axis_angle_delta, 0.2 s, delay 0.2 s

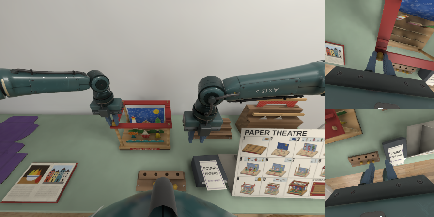R 380 -121 243, 0 0 -100, 0 -100 0, 30. L 491 221 209, 0 0 -100, 1 -100 0, 19. Base. Head 0 41. Camera 113 0 626, 75 0 -66, 0 -100 0

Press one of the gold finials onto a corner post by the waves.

right position: 0.0 0.0 0.0
left position: 0.0 0.0 -0.2; rotation: 0.90 0.43 0.02 0.1; gripper: 2.9
base: 0.0 0.0 0.0
